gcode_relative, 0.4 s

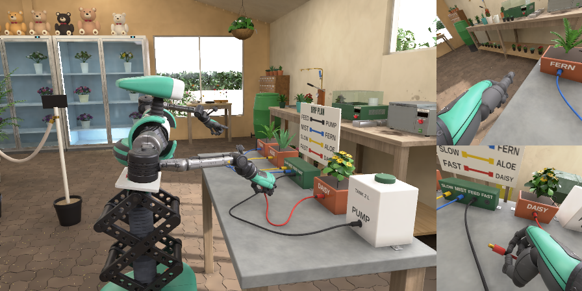R 500 -342 883, 12 41 -90, 99 -15 6, 0, tips 17 36 107, 20 53 109, 7 44 65, -10 41 58, -22 41 53. L 437 455 968, 31 -21 -93, -56 -83 0, 0, tips 65 -96 80, 22 -56 84, 5 -57 88, -12 -53 84, -29 -50 73. Base. Camera 166 -1450 1324, 13 97 -21, 99 -14 -2

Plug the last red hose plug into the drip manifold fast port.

T1 G91 G1 X2.5 Y12.0 Z5.1 A-0.7 B2.5 C-6.6 S0.0
T1 M100 (index) 0.7 -1.0 -0.9
T1 M100 (middle) 0.0 1.1 -0.9
T1 M100 (ring) 0.1 1.4 -2.3
T1 M100 (little) -0.1 1.0 -2.1
